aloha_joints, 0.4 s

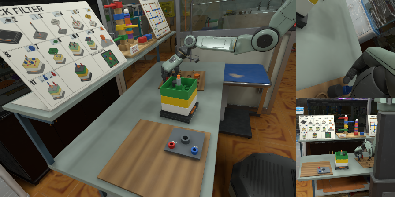R joints 1 24 69 23 -59 -64, 741 55 55, 24 -19 -95, 62 78 0, 18, tips 20 30 149, 20 83 150, 8 52 89, -13 48 79. Torso joints 796. Base. Camera 316 914 494, 50 -70 -50, -85 -52 -12
[0.018, 0.421, 1.212, 0.398, -1.031, -1.124, 0.16, 0.020, 0.030, 0.149, 0.020, 0.083, 0.150, 0.008, 0.052, 0.089, -0.013, 0.048, 0.079, 0.796, 0.000, 0.000, 0.000]

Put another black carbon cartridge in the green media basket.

[0.018, 0.420, 1.176, 0.407, -0.995, -1.142, 0.16, 0.020, 0.029, 0.149, 0.020, 0.082, 0.150, 0.008, 0.052, 0.089, -0.013, 0.048, 0.079, 0.796, 0.000, 0.000, 0.000]
